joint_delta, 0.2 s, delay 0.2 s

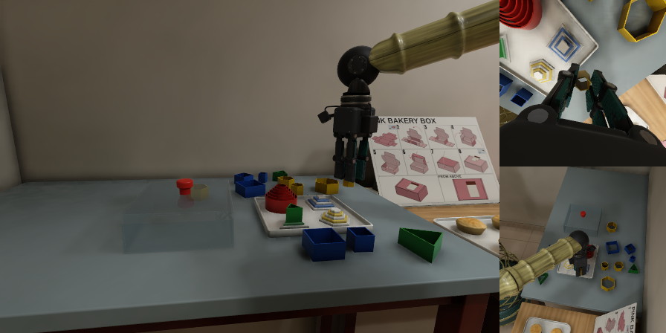R joints 140 54 37 110 -68 -74 31, 678 -362 93, 0 -1 -100, 16 -99 1, 24. Torso joints 522. Camera 234 107 233, 88 -42 -21, -42 -91 1

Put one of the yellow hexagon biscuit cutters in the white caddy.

R518475521568520513557497 T502
